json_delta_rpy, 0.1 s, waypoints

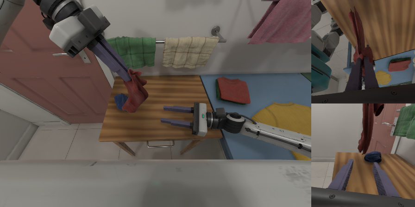R 359 -42 919, 24 96 -17, 97 -24 0, 52. L 398 89 1105, -13 -54 -83, 97 -23 0, 7. Base. Head 0 56. Camera 141 0 1327, 56 0 -83, 0 -100 0

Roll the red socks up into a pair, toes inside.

{"right": {"position": {"x": 2.1, "y": 14.9, "z": 5.7}, "rotation": {"roll": 0.2, "pitch": -0.1, "yaw": 0.0}, "grip": 0.44}, "left": {"position": {"x": 0.1, "y": 4.5, "z": 7.6}, "rotation": {"roll": -3.0, "pitch": 0.5, "yaw": 0.0}, "grip": 0.04}, "base": {"forward": -0.2, "left": -0.1, "turn_left": 0.0}, "head": {"pan": -0.1, "tilt": -0.2}}
